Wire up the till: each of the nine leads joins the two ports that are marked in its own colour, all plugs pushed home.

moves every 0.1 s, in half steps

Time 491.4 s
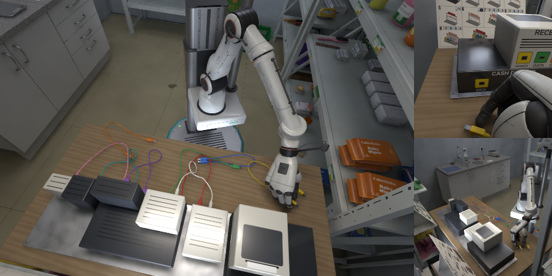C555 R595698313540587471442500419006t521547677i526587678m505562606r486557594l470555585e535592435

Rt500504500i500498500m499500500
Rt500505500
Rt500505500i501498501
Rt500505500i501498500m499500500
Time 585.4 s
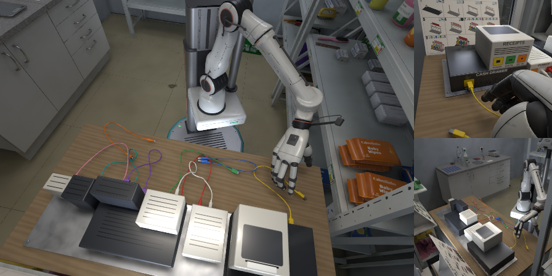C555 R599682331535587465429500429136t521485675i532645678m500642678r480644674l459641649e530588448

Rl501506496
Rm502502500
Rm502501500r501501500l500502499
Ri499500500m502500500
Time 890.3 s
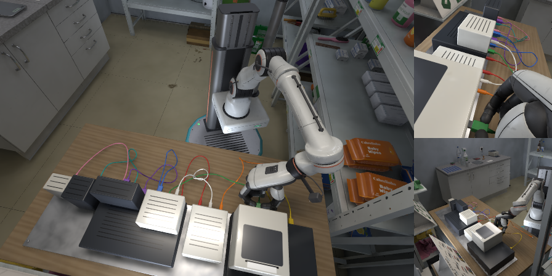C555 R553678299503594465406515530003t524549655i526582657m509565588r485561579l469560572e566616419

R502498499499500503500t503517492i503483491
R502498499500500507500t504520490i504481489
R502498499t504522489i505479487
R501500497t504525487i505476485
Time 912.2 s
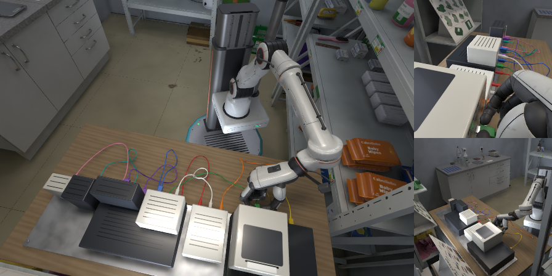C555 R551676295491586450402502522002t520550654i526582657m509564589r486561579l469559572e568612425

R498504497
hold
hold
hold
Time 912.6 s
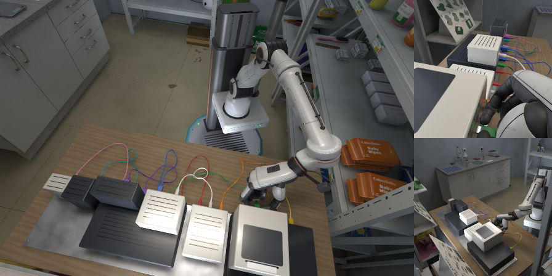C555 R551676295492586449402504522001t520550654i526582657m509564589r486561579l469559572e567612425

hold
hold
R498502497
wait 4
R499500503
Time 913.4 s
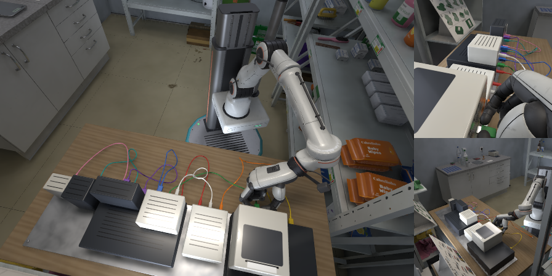C555 R551676295492586449402504522001t520550654i526582657m509564589r486561579l469559572e567612425

R500496507t507526485i505475484
R501492516t506525486i504476485
R503492527t506523487i504477486
R503492541t505521488i503480488
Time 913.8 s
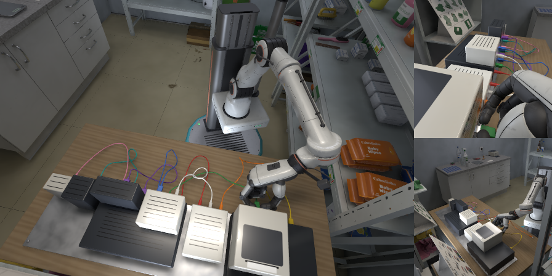C555 R552676298492586449402503522001t522550655i528581658m509564589r486561579l469559572e567610428

R501494548t503517490i501484490m500500498r499501498l500501499
R499496532t503513493i500488493m500501497l500501498
Rm500500499l500501499
R498500501503500501500t504515492i503486492m500500501l501500500
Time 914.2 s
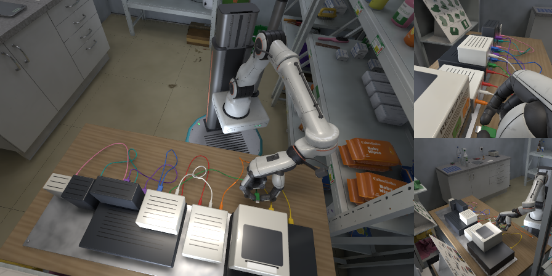C555 R552675304492586449402503522002t521550654i525582658m509565587r485562578l468560571e566608434

Rt504511494i502490494m500500501
Rt504510495i502491495r500500501
R497498502t503509495m500500501
R487498513500498500500l501499501
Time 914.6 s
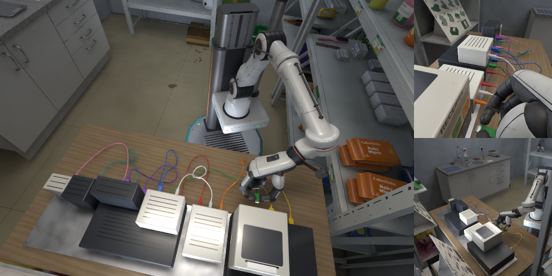C555 R552675304491586450402503522002t522550654i526582658m509565588r485561578l469560571e566608433

R478498524500492500500
R474498529503480501500
R477504527504470502500t502512495i501489494
R481514522504464502500t503514494i502487493
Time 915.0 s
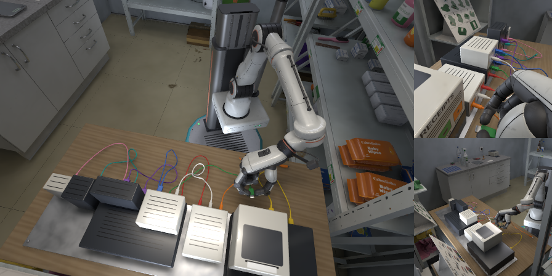C555 R547676309498587451400502508002t522550654i526582658m509565589r485561579l469560572e562604443

R487520521504464502500t503516493i503485492
R489524517504464502500t504518491i504483490
R494526513504464502500t504519490i504481489
R495530511504464502500t504520490i502480488
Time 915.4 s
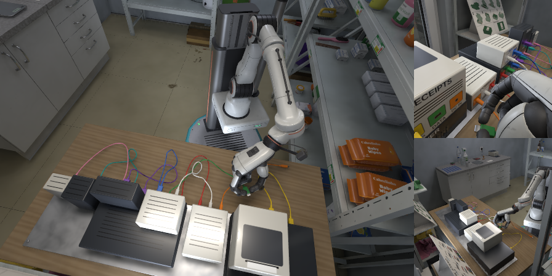C555 R546681313509589454402500481000t523552654i532581658m509565589r485561579l469560572e559602453

R497530507504464502500t503520490i497480488
R499530503504464502500
R501530502504462502500t506515494i495477484
R503530501504464502500t505507501i500476483
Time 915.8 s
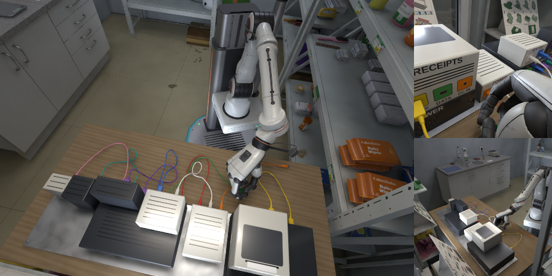C555 R547688314518590461409500458000t523567643i530579660m509565589r485561579l469560572e558602457

R502530499504466502500t503503505i502478484
R502528499503468501500
R502528499503474501500
R500530500500484500500t502501506i505479484
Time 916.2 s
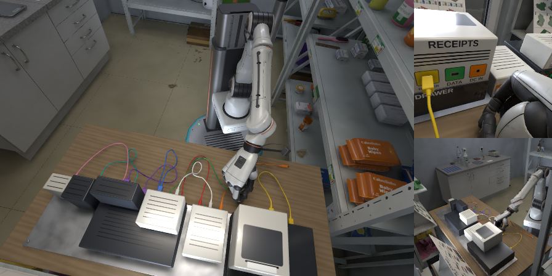C555 R548695314526592470424500435000t525573640i526575659m509565589r485561579l469560572e557602456

R500534500
R500530500
R500520500
R498508501
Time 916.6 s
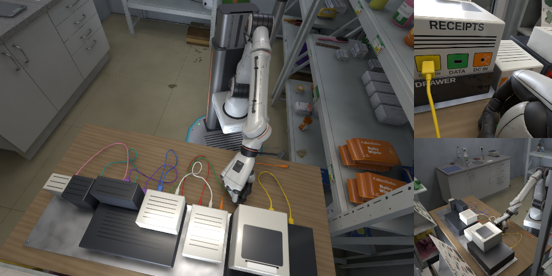C555 R548701314527591470426500433000t525573641i526575660m509565589r485561579l469560572e557602453

hold
hold
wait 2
R501500502
R500502500
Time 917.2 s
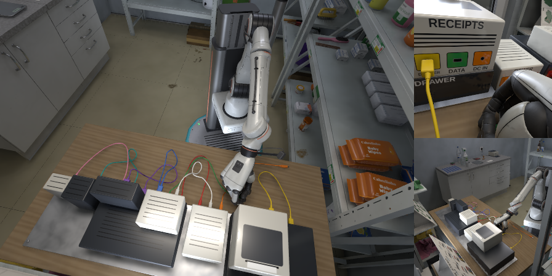C555 R548702314527591470426500433000t525573641i526575660m509565589r485561579l469560572e557602453

hold
hold
Rt501501506
hold
R501498502t501498507i504482485m500499502r500500501l501499501
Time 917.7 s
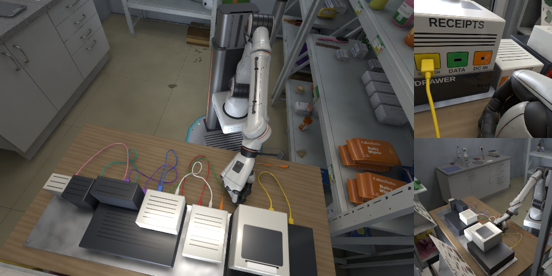C555 R548702314527591470426500433000t526573641i526575660m509565589r485561579l469559572e557602453

R501494502500500500500t500487510i502495491m500500503r500500504l501498505
R500490500t499475512i499510496m500498508r500499508l502497510
R500482500t499470514i498515497m500497512r500497507l501498506
R490480514497498499500t499472513i498514498m500496508r500498505l500499503
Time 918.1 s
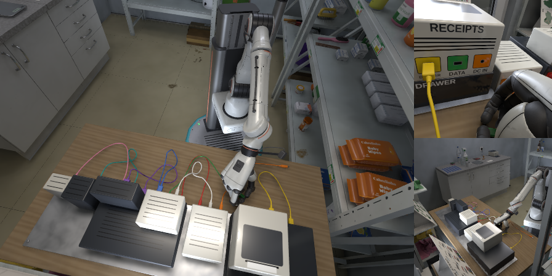C555 R548699314527591470426500433004t525549653i525587656m509561600r486559587l470556580e557602454

R475484534495492496500i499507500m500498506r500500503l500500502
R462488547494490494500t500496501m499501505r500500503
R457490551r500500503l501500502
R466494542t500501500r500500503l500500502
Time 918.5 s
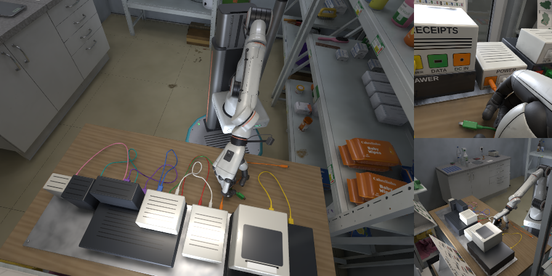C555 R540697323531590468429500430014t525541655i525591656m509561605r486559591l469556582e557601463

R485498520r500499502l500500502
Rr500499502
R500500500l501499501
Rr500499501
hold
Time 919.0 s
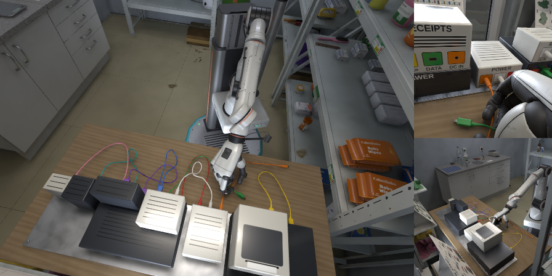C555 R539697325531590468429500430013t525542655i525592656m509561605r486558593l470555584e557601465

R499486503500494500500
R497462507500488500500
R497444509500482500500
R499440510501480497500
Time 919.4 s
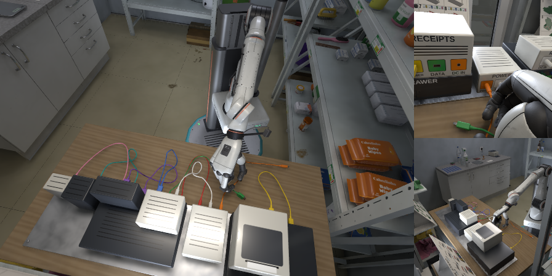C555 R539692326532590470433499426013t525542655i525592656m509561605r486557594l470555584e558601468

R497454507499484498500
R499478503
hold
hold
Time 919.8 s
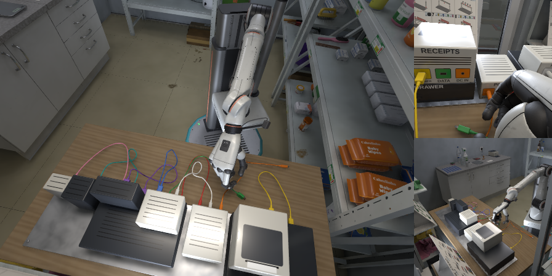C555 R538685327535590473440500420013t525542655i525592656m509561605r486557594l470555584e558601470

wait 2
Ri500500501
Rt500496505i499506508
Rt499481517i496523519
Rt500459521i497543519
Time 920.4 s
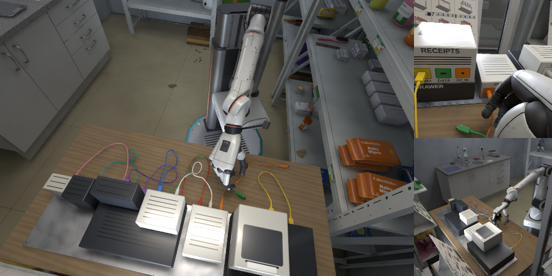C555 R539685327535590473440500420034t524530668i522609673m508562606r486557594l470555584e558601470

Rt499455514i499542510
Rt498463503
Rt497481498i500513498
hold
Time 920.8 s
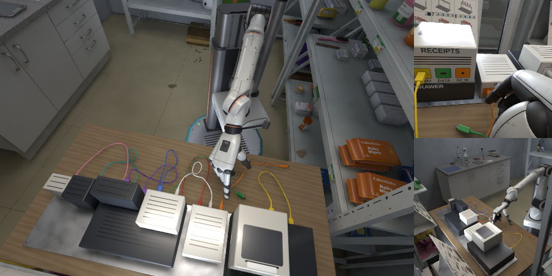C555 R539685327535590473440500420097t522486676i521647677m508562606r486557594l470555584e558601470

Ri500504499
Rt500499500
hold
hold
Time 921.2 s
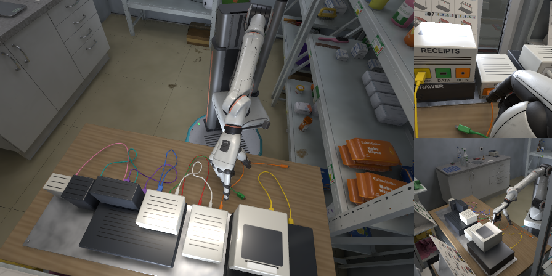C555 R539685327535590473440500420100t521484675i521649676m508562606r486557594l470555584e558601470

Rt500510501i500496501
Rt500512502i500490502
Rt500511501i500489502
Rt500511500i500488500
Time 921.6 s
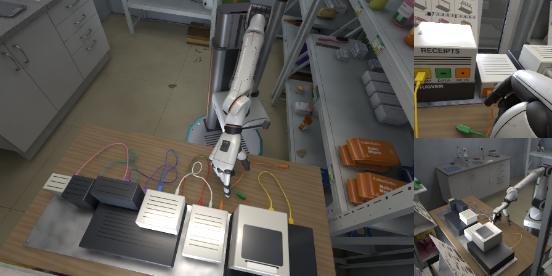C555 R539685327535590473440500420081t521497677i522637678m508562606r486557594l470555584e558601470

Rt500510500i500489500
Rt500510500i500490500
Rt500511500i500488500
Rt500510500i500489500
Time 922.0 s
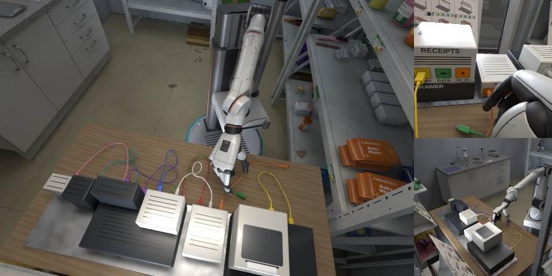C555 R539685327535590473440500420059t522511677i522622678m508562606r486557594l470555584e558601470

Rt500509500i500489500
Rt500509500i500488500
Rt500509500i500488500
Rt500509500i500488500
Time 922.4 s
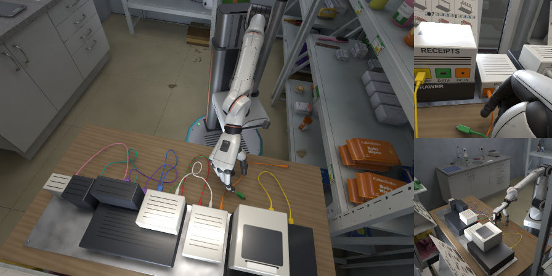C555 R539685327535590473440500420043t521521677i522609678m508562606r486557594l470555584e558601470

Rt500509500i500488500
Rt500510500i500487500
Rt500511500i500489500
Rt500512500
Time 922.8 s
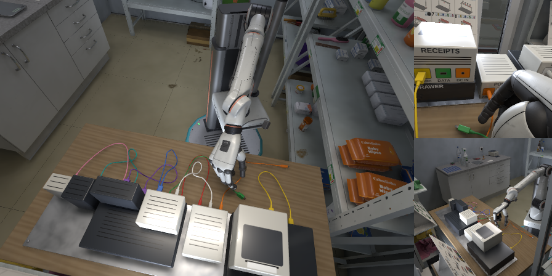C555 R539685327535590473440500420021t522535677i522593679m509562605r486557594l470555584e558601470

Rt500502499i500496499
Rt500511497i501486496m500500497r500500498l500501498
Rt499504500i499499500m500501500r500500501l500501500
Rt500508499i500494499m500500499r500500499l501500500
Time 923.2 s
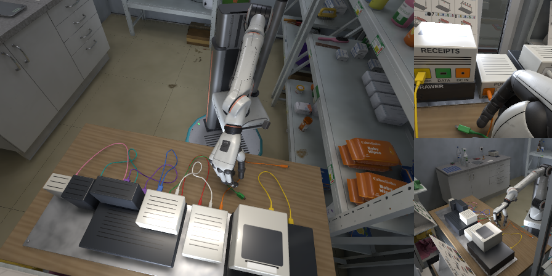C555 R539685327535590473440500420009t521543676i522586677m509562604r486557593l469556584e558601470

Rt502517495i502486495m500500497r500501496l501500497
Rt500499501i500504501m500500501r500500501l500500501
Rr500500502
hold
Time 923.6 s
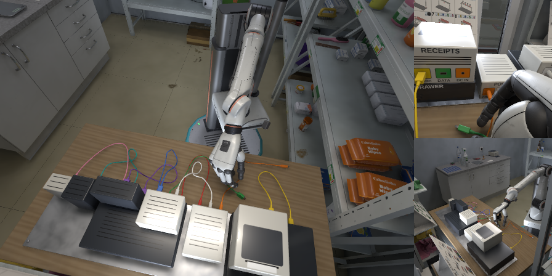C555 R539685327535590473440500420009t521545677i522588678m509562605r486557594l469556585e558601470

hold
Rl501500500
hold
R497500502i499501500
R491508504
R485516503
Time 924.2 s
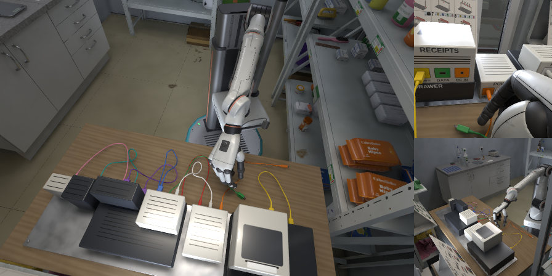C555 R538685327535590473440500420012t521543677i522590678m509562605r486557594l470556585e558601469

R485520503502500499500i500501500
R487516502m499500500
R492506503
hold
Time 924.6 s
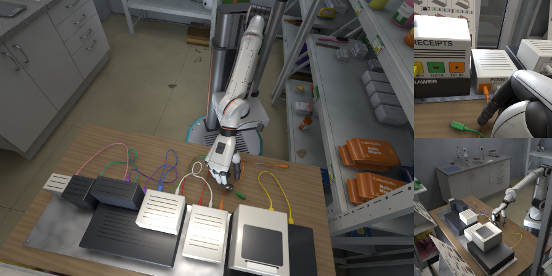C555 R535689328536590474440501420012t521543677i522590678m508562606r486557594l470556585e558601468

Ri500501500
hold
Ri500501500
R502500499i500501500
R511502488
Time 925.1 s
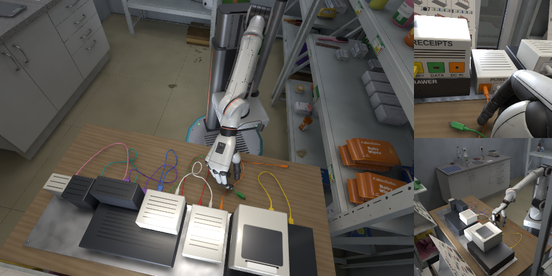C555 R535689327536590474440501420012t521543677i523590678m508562606r486557594l470556585e558601468

R521504474i500501500m499499500
R530510463
R534518458501502502500i500501500
R526526471i500501500m499500499
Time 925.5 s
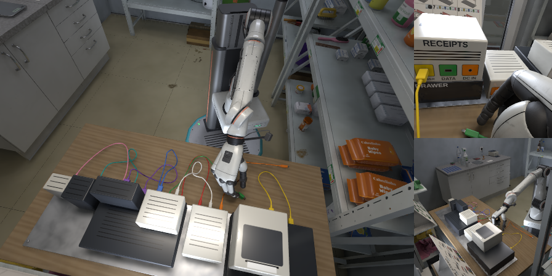C555 R542692319535590475439501420012t521543677i523589678m507562606r486557594l470556585e556601461

R511532488498500501500m498500499
R502526499i501501500m499500500
R499516503
R499506503i501501501m499500500
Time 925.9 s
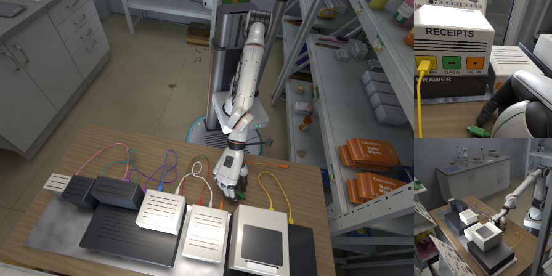C555 R543697318535590474440500420012t521543677i525589678m506562606r486557594l470556585e556601458

R498502501
hold
R501500502i500501500m499500500
hold
Ri501501499m499499500
Rm498499499
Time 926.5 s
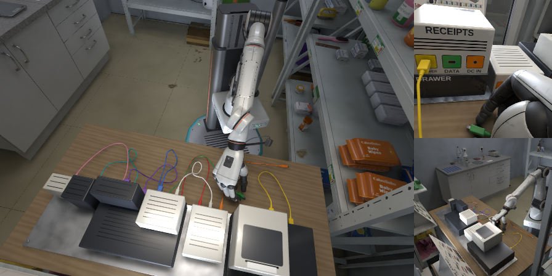C555 R543697318535590474439500420012t521543677i526589678m505562606r486557594l470556585e556601458

Ri501501500
R498496501
Rm499500500
Ri500501500m499500500
Ri501501500m498500500
hold
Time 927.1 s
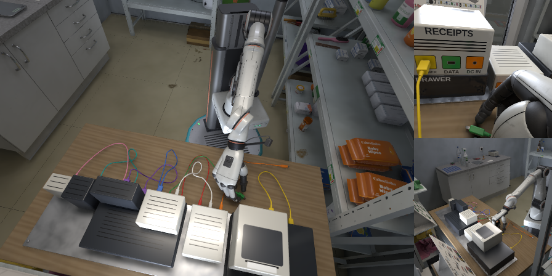C555 R542697318535590474439500420012t521543677i528590678m503562606r486557594l470556585e556601458

Rt500502500i500503500m498500500
Ri501500500
Ri500501500
hold
Rm499500500
hold
Rt500502499i499504500
Rt501512497i501495498m499500497r500500498l500500498
Rt500499500i499502500m499500500r500499500l500499500
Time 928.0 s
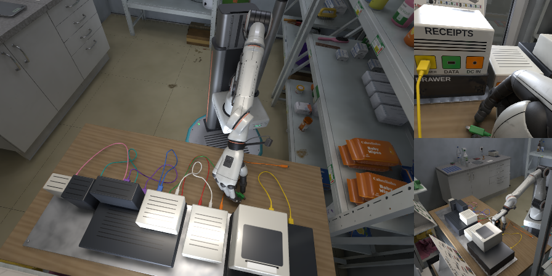C555 R542697318535590474439500420003t522551675i531589677m501562604r486558593l470556584e556601458

Ri499497501l500500501
Rt500504499i500500499m499500500r500500499l501500500
Rt502521493i502485494m500500496r500500496l501501497
Rt503532488i504473489m500499495
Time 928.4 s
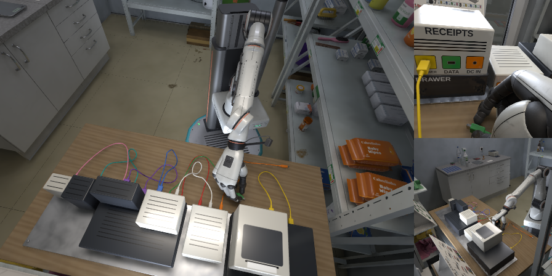C555 R542697318535590474439500420000t522560673i533583674m501561603r486557591l470556583e556601458

Rt503526490i503478492m500499495r499500496l501501496
Rt502514495i497488496m501499495r499500496l501501496
Rt503505499i491500500m503499495r500501496
Rt503493502i489505501m504500495r500501496l500501497
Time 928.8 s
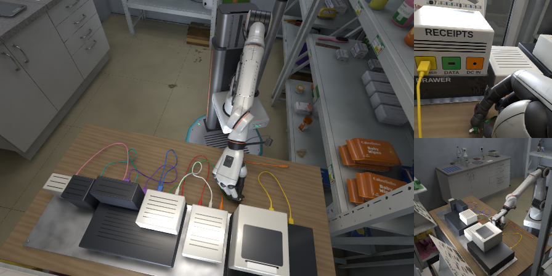C555 R542697318535590474439500420000t518571669i534580674m504560597r485558586l470557578e556601458

Rt505497501i492499499m503500495r500501496l500501497
Rt505498501i495496498m502500496r500501496l500501497
Rt504502500i497495498m502501497r500501496l500501497
Ri498494498m502502498l500501497
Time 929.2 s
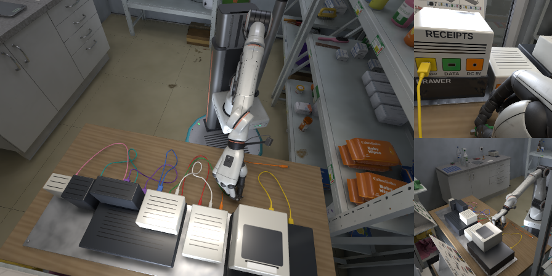C555 R542696318535590473440500420000t518567670i527581674m507561592r486559581l469559574e556601458

Rt504501500i498496499m501502498r500502498
Rt504500501i498497499m501502498r500502498
R501508502t504497502i498500500m501502498
Rt504495503i498503501r500501499
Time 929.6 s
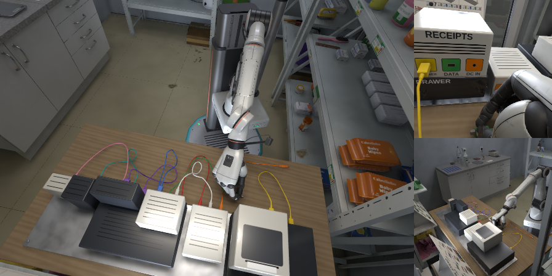C555 R542696318535590473439499420000t518566671i525581674m508563589r486560580l469559573e556601459

Rt504492503i498506502
R501504502t503492503m501500501r500501500
R499492503t501490502i498507502m500499506r500498505l501499502
R496480508t499486503i497507503m500498513r500497511l501497508
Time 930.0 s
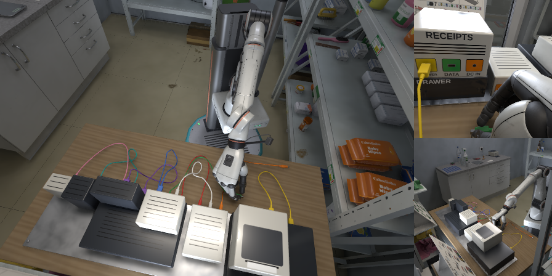C555 R542695319535590474439500420000t522554675i523587676m509563593r486559582l469558574e556601459

R486468519t499486502i498505502m500499509r500498508l501497511
R477468530r500499504l501498508
R471474536m500500503r500500503l501499504
R473482532l501500502
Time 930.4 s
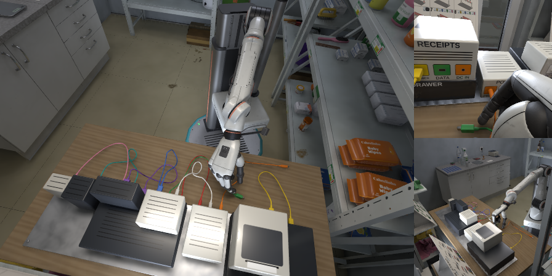C555 R537689325535590473439500421012t521543676i522591678m509561601r486558590l470555584e557601465

R481488525m500500503r500500503
R488492515500500500500m500500503r500500503
R494496506m499500503r500499502
hold
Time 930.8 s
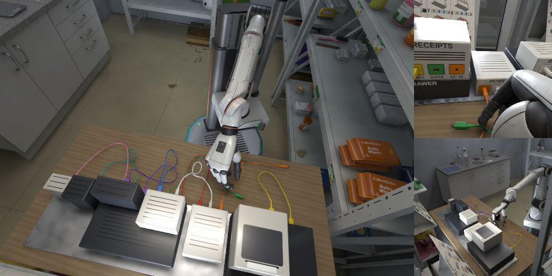C555 R535688327535590473439500421012t521543676i522591678m509561605r486557594l470556585e558601468

hold
Rm500501501
R498498501
Re501512504
Rm499500500e502522506
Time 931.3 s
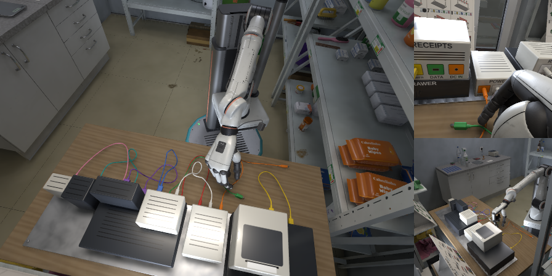C555 R535688327535590473439500421013t521543676i522591678m509562606r486557594l470556585e558602468

R501498502e503530508
Ri501500500e503532508
Re503536508
Re503538508
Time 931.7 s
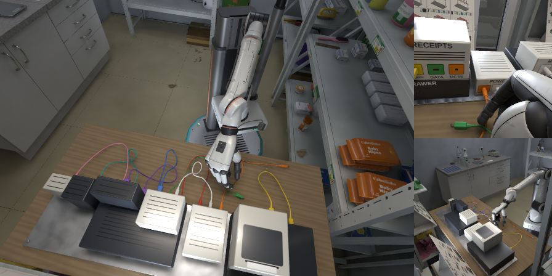C555 R535688327535590473439500421012t521543676i523591678m508562606r486557594l470556585e559609470

Re503540508
Rm499500500e502542506
R501498502e502544506
Re501542504
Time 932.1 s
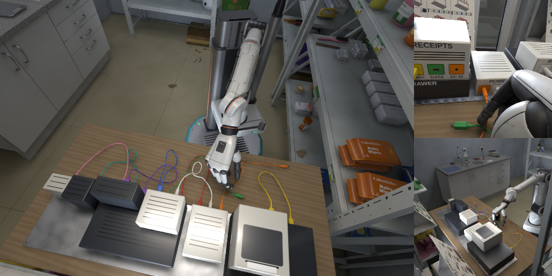C555 R535687328535590473439500421013t521543676i523591678m507562606r486557594l470556585e559618472

Rm499500500e501540502
Ri501500500e501536502
Rm498500500e500530500
Ri501500500e500524500
